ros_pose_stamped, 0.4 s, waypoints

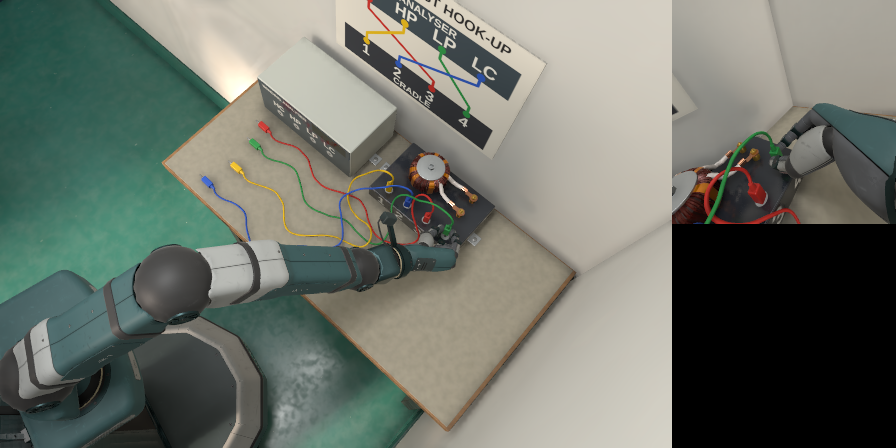R 795 -136 77, 72 40 -57, 49 -87 0, 2, tips 15 33 124, 16 58 126, 7 44 65. Camera 427 -319 1087, 18 30 -94, 84 -54 -2
pose: {position: {x: 0.7949, y: -0.1357, z: 0.0766}, orientation: {x: -0.857, y: -0.221, z: -0.450, w: 0.118}}
gripper: {position: 0.0023}
thumb: {thumb_x: 0.0147, thumb_y: 0.0335, thumb_z: 0.1242}
index: {index_x: 0.0164, index_y: 0.0575, index_z: 0.1256}
middle: {middle_x: 0.0068, middle_y: 0.0440, middle_z: 0.0655}

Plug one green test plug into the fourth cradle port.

pose: {position: {x: 0.7941, y: -0.1352, z: 0.0706}, orientation: {x: -0.858, y: -0.223, z: -0.447, w: 0.116}}
gripper: {position: 0.0000}
thumb: {thumb_x: 0.0159, thumb_y: 0.0386, thumb_z: 0.1230}
index: {index_x: 0.0170, index_y: 0.0524, index_z: 0.1241}
middle: {middle_x: 0.0067, middle_y: 0.0440, middle_z: 0.0661}
